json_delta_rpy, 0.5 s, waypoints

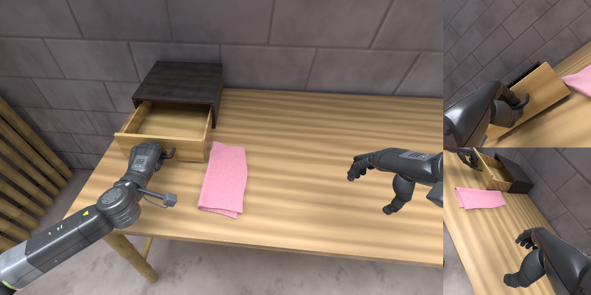R 378 -278 162, 0 0 -100, 88 47 0, 73, tips 15 3 124, 21 90 125, 4 91 125, -12 91 122, -27 91 109. L 515 233 64, 68 0 -73, -73 1 -68, 0, tips 15 -41 123, 20 -50 125, 4 -47 122, -12 -49 121, -28 -55 109. Base. Head 6 43. Camera 105 8 556, 68 7 -73, 10 -100 -1

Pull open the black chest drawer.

{"right": {"position": {"x": -0.2, "y": 0.1, "z": 0.1}, "thumb": {"thumb_x": 0.1, "thumb_y": 0.9, "thumb_z": 0.0}, "index": {"index_x": 0.0, "index_y": 0.8, "index_z": -0.1}, "middle": {"middle_x": 0.0, "middle_y": 0.2, "middle_z": 0.0}, "ring": {"ring_x": 0.1, "ring_y": 0.9, "ring_z": -0.1}, "little": {"little_x": -0.3, "little_y": 2.0, "little_z": -0.2}}, "left": {"position": {"x": -13.3, "y": 0.8, "z": 1.3}, "rotation": {"roll": -0.3, "pitch": 0.0, "yaw": 0.5}, "thumb": {"thumb_x": 5.0, "thumb_y": -34.0, "thumb_z": -19.0}, "index": {"index_x": -1.2, "index_y": 21.0, "index_z": -11.0}, "middle": {"middle_x": 0.6, "middle_y": 4.3, "middle_z": -2.6}, "ring": {"ring_x": 0.6, "ring_y": 4.7, "ring_z": -1.5}, "little": {"little_x": 2.4, "little_y": 5.9, "little_z": -2.3}}, "base": {"forward": 0.0, "left": 0.1, "turn_left": 0.0}, "head": {"pan": 0.1, "tilt": 0.0}}
